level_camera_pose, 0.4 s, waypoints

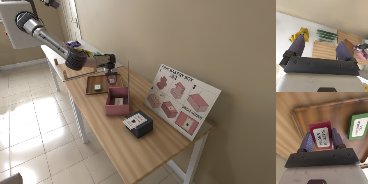R -207 604 1127, 6 97 -22, -97 0 -26, 54. L -770 115 1707, 73 58 37, 55 -18 -81, 94. Base. Camera 1449, 0 53 85, 100 0 0
R448651532506597478403500474054 L308529677573558537555482419094 B500500500

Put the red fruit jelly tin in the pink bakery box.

R454634515504597478402500482046
